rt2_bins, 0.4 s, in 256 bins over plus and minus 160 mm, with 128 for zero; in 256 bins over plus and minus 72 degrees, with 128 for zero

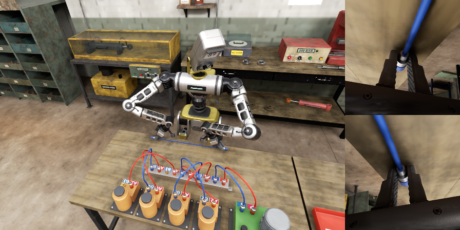R 204 -281 818, 2 -56 -83, 100 4 0, 16. L 187 206 817, -2 57 -82, -100 -3 0, 16. Base. Camera 1146 200 1838, -74 -27 -62, -29 95 -6

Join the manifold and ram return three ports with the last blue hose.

0 137 129 142 130 128 124 255 135 120 139 121 128 133 255 128 128 128
